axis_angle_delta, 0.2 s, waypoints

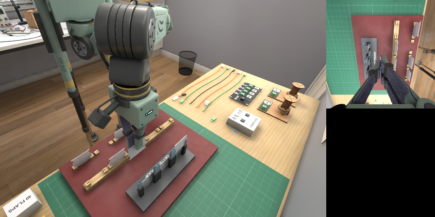R 806 5 162, 0 0 -100, -94 -34 0, 0. Base. Camera 1049 -68 487, -65 37 -66, 46 89 4

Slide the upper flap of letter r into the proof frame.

position: 1.4 4.1 0.2; rotation: 0.92 -0.38 -0.01 0.3
base: 0.0 0.0 0.0
